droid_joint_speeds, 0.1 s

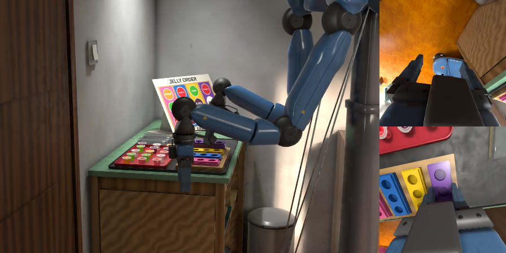R joints 19 -9 125 1 -102 -3, 398 -322 66, 23 -7 -97, -28 -96 0, 43. L joints 1 19 90 0 -109 -1, 545 224 57, 0 0 -100, 0 -100 0, 94. Torso joints 697. Base. Camera 680 1712 524, -10 -98 -19, -99 10 1

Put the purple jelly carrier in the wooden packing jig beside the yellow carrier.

[0.00, -0.04, -0.07, 0.00, 0.11, 0.00, 0.65, 0.00, 0.00, 0.00, 0.00, 0.00, 0.00, 0.00, 0.000, 0.000, 0.000, 0.00]
